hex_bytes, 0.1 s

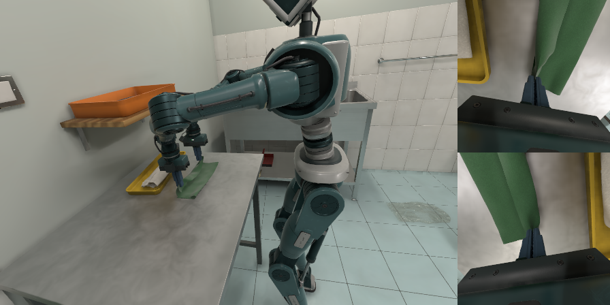R -198 462 959, 4 100 -2, -97 4 25, 2. L -250 464 739, 5 100 -1, 97 -5 -23, 2. Base. Camera 1330, -4 42 91, 99 10 0

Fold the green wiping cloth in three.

8007CE807826804806FB480282D80D7DE80B801FFF800800800
